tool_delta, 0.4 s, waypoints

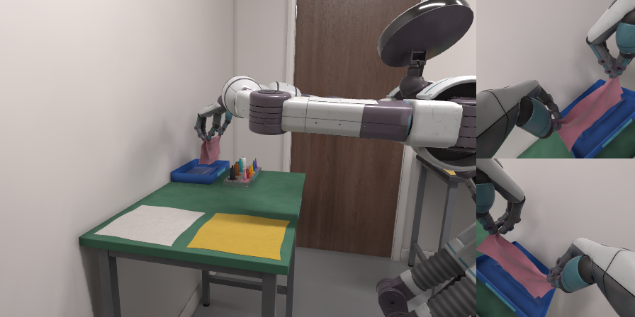R -86 202 1584, -14 99 3, -99 -14 7, 0, tips 20 56 153, 35 59 154, 4 62 155. L -136 202 1389, -14 99 4, 90 14 -41, 0, tips 23 -53 152, 30 -72 153, 6 -67 153. Base. Camera 413, 0 21 98, 100 0 0

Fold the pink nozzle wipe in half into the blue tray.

R493492521500500500501t504522491i494486494m502492495 L511505523500500500500t501480491i499512496m500504498 B500500500
